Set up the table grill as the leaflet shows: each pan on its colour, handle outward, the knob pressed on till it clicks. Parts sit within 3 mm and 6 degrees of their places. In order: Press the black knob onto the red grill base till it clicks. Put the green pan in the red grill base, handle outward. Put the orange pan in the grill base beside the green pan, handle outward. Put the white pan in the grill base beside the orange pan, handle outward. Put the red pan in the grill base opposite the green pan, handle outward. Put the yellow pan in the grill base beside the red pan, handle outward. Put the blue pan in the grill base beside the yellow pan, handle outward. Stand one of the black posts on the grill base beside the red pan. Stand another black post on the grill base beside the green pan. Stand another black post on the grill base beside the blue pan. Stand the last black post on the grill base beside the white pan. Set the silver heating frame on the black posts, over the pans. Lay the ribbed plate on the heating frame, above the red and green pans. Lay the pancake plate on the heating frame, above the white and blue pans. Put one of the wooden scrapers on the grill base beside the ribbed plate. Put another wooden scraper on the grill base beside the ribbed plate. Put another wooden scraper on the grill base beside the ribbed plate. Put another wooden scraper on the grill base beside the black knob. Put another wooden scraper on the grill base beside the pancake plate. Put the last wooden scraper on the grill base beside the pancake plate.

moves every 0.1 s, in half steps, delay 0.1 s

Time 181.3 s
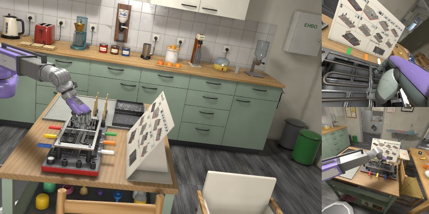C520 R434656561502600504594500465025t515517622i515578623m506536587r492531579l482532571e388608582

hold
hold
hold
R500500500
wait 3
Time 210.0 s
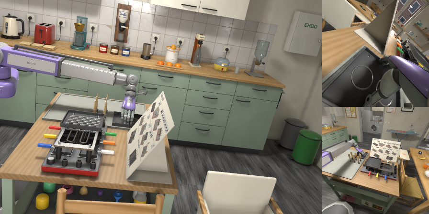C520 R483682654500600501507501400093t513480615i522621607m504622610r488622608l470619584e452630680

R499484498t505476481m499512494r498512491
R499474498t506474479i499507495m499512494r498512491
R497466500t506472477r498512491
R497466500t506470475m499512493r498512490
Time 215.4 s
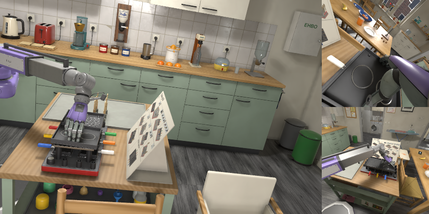C520 R437658541498600503505503400093t513482617i521624605m504624610r487624606l470619584e413609582

R498506501m498519488
Rr496520482
hold
Rm497519488
Rr496520483
R498500501t505477487i500500501m499506498r499509495l501498503
R499496498t503489496i500496504m500498503r500499502l501496505
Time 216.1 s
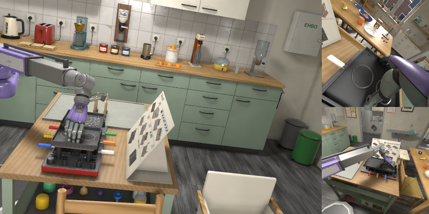C520 R437659541498600504504504400093t513482617i521623605m504624610r487624606l470619584e413610582

R499494496t502494497i500493505m500496504r500494504l501495505
R499492496t501496497i500493505m500495504r500493505l501495505
R499490498t500499497m500495503r500495503
R500488500t500500499
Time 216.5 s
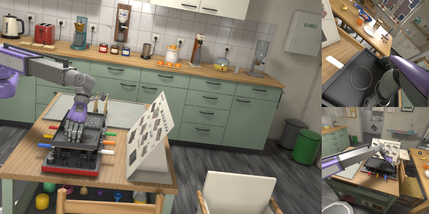C520 R437658540498600503504503400093t515478617i521617611m504620614r488619611l471614589e413609581

R498484501
R498474501
R498466501t500502501i500497502m500498501
R498464501t500497499i500500499m500501500r500501500
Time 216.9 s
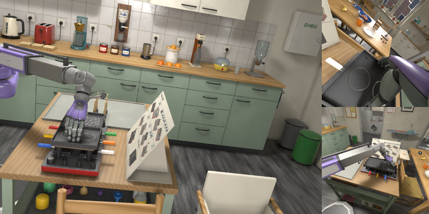C520 R437654540498600503505503400093t515479616i521615612m504616616r488616613l472612591e413606581

R498470501t499500500i500500499m500501500
R498482501t500500499i500501499m500501499
hold
Rr500499500
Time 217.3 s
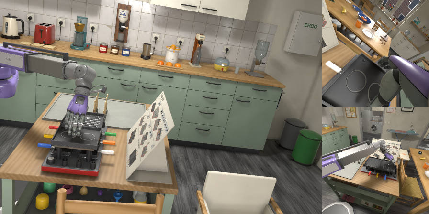C520 R437649540498600503505503400093t515479616i521614612m504617616r488617613l472612591e413601581

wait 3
R500500503
hold
R498498504
hold
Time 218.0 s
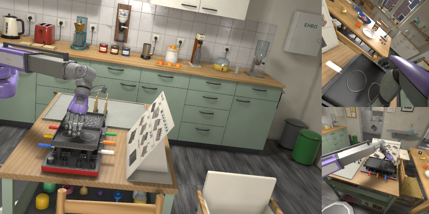C520 R437649540498600503504503400093t515479616i521614612m504616616r488616613l472612591e413601581

hold
hold
B498497500
B494491500
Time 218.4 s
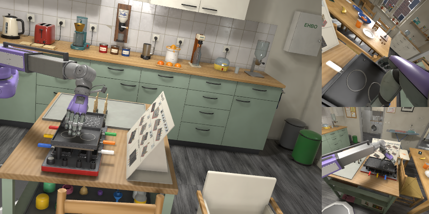C520 R437649541498600503504503400093t515479616i521614612m504616616r488616613l472612591e413601581

B488483500
B483476500
B478469500
B473462500
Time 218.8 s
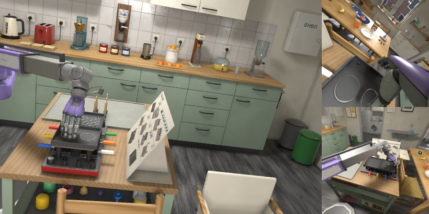C520 R435649531498600503504503400093t515479616i521614612m504616616r488616613l472612591e411601574

B470457499
B467453499
B465450500
B465449500
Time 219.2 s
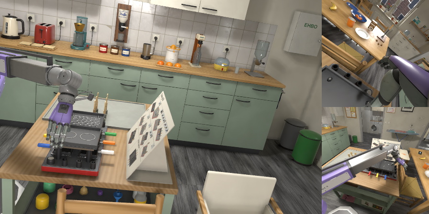C520 R428649509498600503504503400093t515479616i521614612m504616616r488616613l472612591e405601552

B464449500
B465450499
B467454499
B470457500
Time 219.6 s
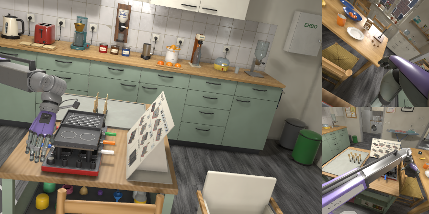C520 R421649483498600503504503400093t515479616i521614612m504616616r488616613l472612591e397601527

B473461500
B478468500
B483475500
B488483500
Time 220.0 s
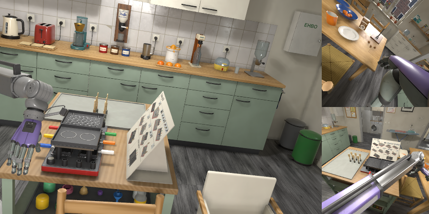C520 R415649465498600503504503400093t515479616i521614612m504616616r488616613l472612591e392601508

B494492500
hold
hold
hold
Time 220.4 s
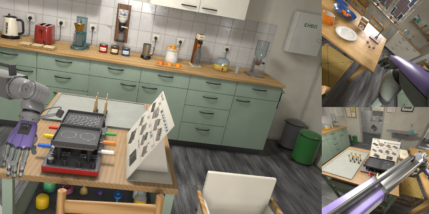C520 R414649462498600503504503400093t515479616i521614612m504616616r488616613l472612591e390601502

hold
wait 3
Rt500501501i500498502m500499501r500498501
Rt500504503i501495504m501496503r499481506l500493505
Rt499508505i502491506m501492505r500448501l502466513
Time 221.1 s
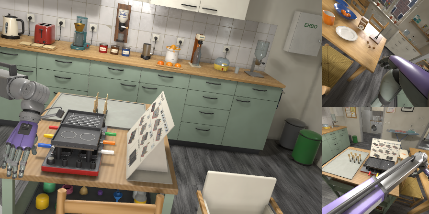C520 R414649461498600503504503400093t515479616i521614612m504616616r488616613l472612591e390601502

Rt498510505i502492505m502491506r502427479l506435501
Rt501508503i502494503m501492504r504437465l509433479
Rt502504502r503466468l509456472
Rt501501501l505483479
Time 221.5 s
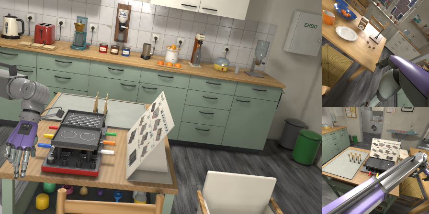C520 R414649461498600503504503400093t514489621i523605618m506607622r489544600l476551596e390601502

hold
R500496506t499503500i500498501m500496501r501498494l502497493
R500490524500494500500t500507500i500495502m500493501
R502484548500488500500t500509499i500492502m500490500
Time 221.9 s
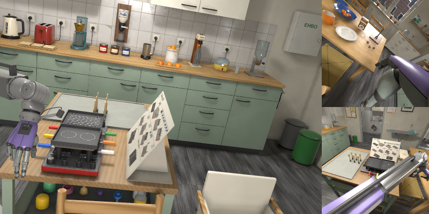C520 R415649462498600503504503400093t515490623i524603619m506604623r491533582l481533575e390601503

R506484577500482500500t500510500i500490503m500489500
R509488598500478500500t500510499i500491502m500489499
R508490610500474500500t500511500i500493502m500489500
R508492610500474500500t500510500i500492501m500489500
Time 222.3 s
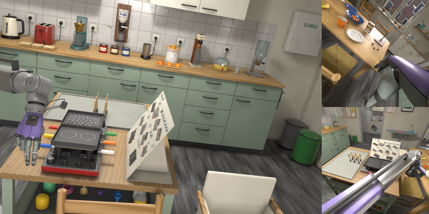C520 R416646477498600502516503401075t515502622i524593622m506591623r492531579l482532571e388599515

R508494610500474500500t500509500i500491500m500489500
R510496611502474499500t500507500i500489500m501489500
R510496611502474499500t500505500i500489500m501489500
R508496610502474499500t500505500i500489500m500489500
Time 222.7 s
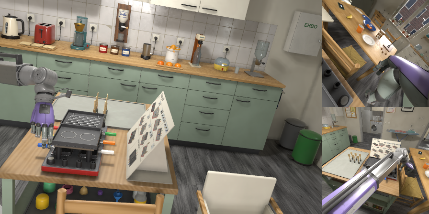C520 R418645500498600501535502406052t515513622i524582623m506578623r492531579l482532571e383599535

R508496610502474499500t500506500i500489500m500495500
R508496610500474500500t500507500i500495500m500496500
R510496611500474500500t500508500i500495500m500498500
R510498611503474500500t500508500
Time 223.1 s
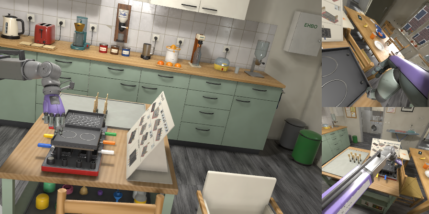C520 R420645524498600500553501415034t515520622i524569623m506569623r492531579l482532571e380599553

R510498608503474500500t500504500
R510498608502474499500m500499500
R510496611502474499500t500505498i499496499m500497499r500500498l501500499
R510496611502474499500t500502500i499500500m500500501r500500499l500501500
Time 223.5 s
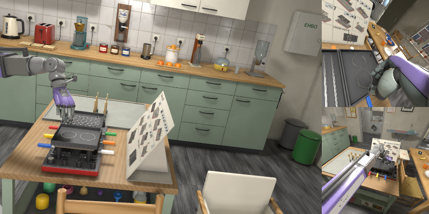C520 R422644547498600500568501427025t515526622i524567623m506567623r492531579l482532571e377599570

R510498611502474499500m500501500
R510498608503474500500
R508496607503474500500i501500500
R510496608502472499500l501500500
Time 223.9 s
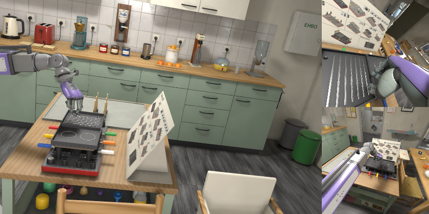C520 R424644571499600500581501441023t515529622i523567623m506567623r492531578l481533570e375599586

R508496610502474499500
R510496608503474500500
R510496608503474500500
R510498608502474499500
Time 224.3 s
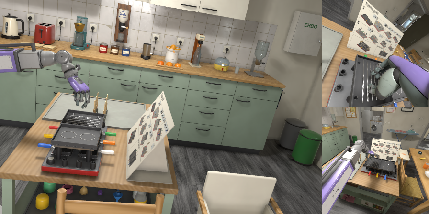C520 R426643595499600499591501458023t515528622i524566623m506567623r492531578l482533570e375598601

R510498608502474499500
R510496608502474499500
R510496608502474499500
R510496608503474500500
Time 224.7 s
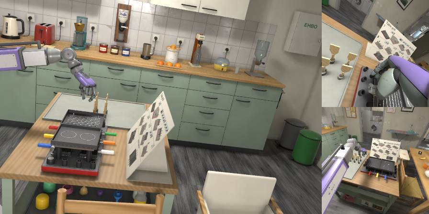C520 R428643619499600499597500476023t515528622i524566623m506567623r492531578l482532570e376598617

R510498608503472500500
R510498608502472499500
R510500608502474499500
R510502606503474500500
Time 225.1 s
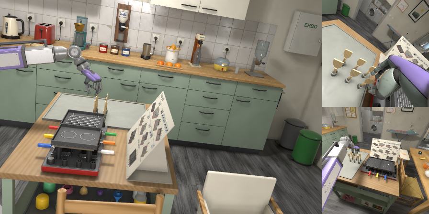C520 R430643642500600499600500496023t515528622i524566623m506567623r492531578l482532570e379597632

R509504601503476500500
R509508593502478499500
R506516564502484499500
R502520530503492500500
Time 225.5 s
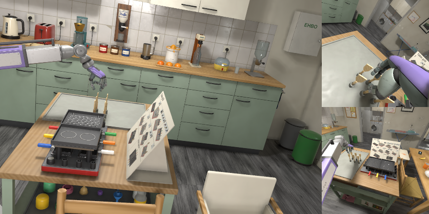C520 R432644664500600499599500513023t515528622i524566623m506567623r492531578l482532570e382598647

R499514508
hold
hold
hold
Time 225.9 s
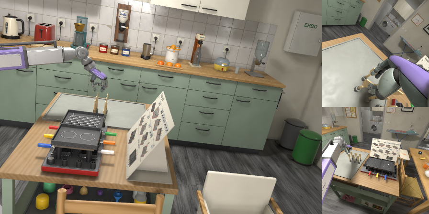C520 R432647669500600500599500517023t515528622i524566623m506567623r492531578l482532570e383601650

hold
R499498496
R499498493
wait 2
R500496497
